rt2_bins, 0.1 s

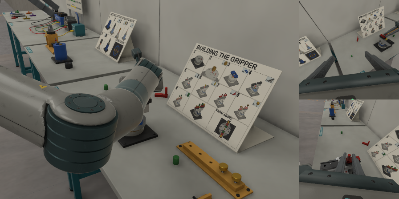R 629 -152 956, 28 78 -56, 94 -34 -1, 22. L 481 331 1194, 71 -24 -66, -36 -93 -4, 128. Base. Camera 229 -941 1353, 45 78 -43, 87 -50 0

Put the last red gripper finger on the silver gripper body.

0 128 127 130 128 128 128 210 128 128 128 128 128 128 0 128 128 128
